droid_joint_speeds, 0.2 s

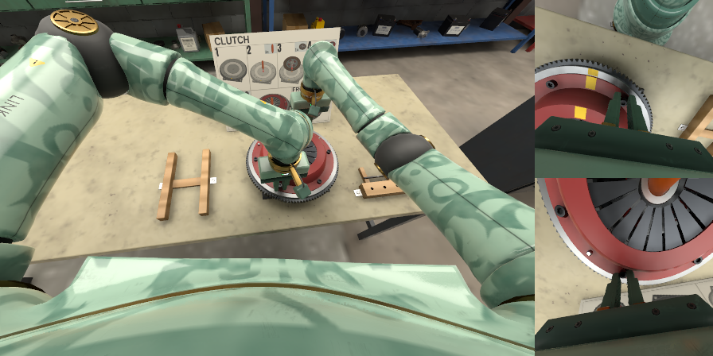R joints 65 6 -45 59 88 -130 -110, 585 -113 82, 0 0 -100, -18 98 0, 12. L joints 100 4 -112 105 111 -80 134, 353 -29 83, 0 0 -100, -18 98 0, 13. Torso joints 351. Base. Camera 127 2 529, 49 1 -87, 2 -100 0

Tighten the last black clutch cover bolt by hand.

[-0.03, 0.03, 0.02, 0.05, 0.00, -0.04, 1.97, 1.00, -0.18, 0.11, 0.18, 0.04, -0.06, -0.28, -1.87, 1.00, 0.000, 0.000, 0.000, 0.00]
